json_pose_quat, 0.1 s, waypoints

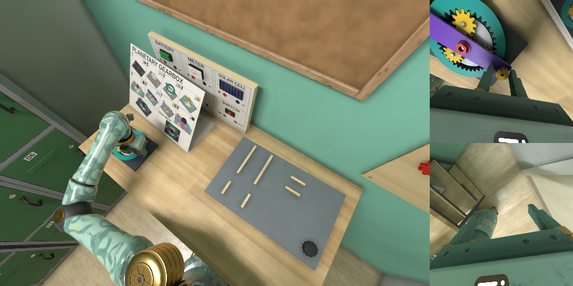R 504 -404 187, 0 0 -100, 0 -100 0, 110. L 121 678 55, -1 -1 -100, 76 -65 0, 34. Camera 275 229 776, 18 41 -89, 88 -46 -4
{"right": {"position": [0.504, -0.404, 0.187], "rotation": [0.000, 1.000, 0.000, 0.000], "gripper": 0.110}, "left": {"position": [0.121, 0.678, 0.055], "rotation": [0.003, 0.908, 0.419, -0.005], "gripper": 0.034}}

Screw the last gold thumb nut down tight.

{"right": {"position": [0.505, -0.403, 0.187], "rotation": [0.000, 1.000, -0.001, -0.001]}, "left": {"position": [0.122, 0.678, 0.056], "rotation": [-0.002, 0.633, 0.774, -0.001]}}
